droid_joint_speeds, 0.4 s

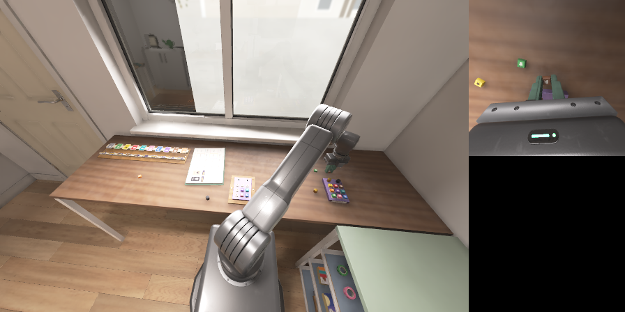R joints 39 70 46 0 64 -47, 556 -487 39, 0 0 -100, 14 -99 0, 17. Torso joints 434. Base. Camera -86 5 739, 71 7 -70, 10 -100 0

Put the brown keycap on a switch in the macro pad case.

[-0.20, -0.44, 0.81, 0.00, -0.38, -0.43, 1.00, 0.000, 0.000, 0.000, 0.000]
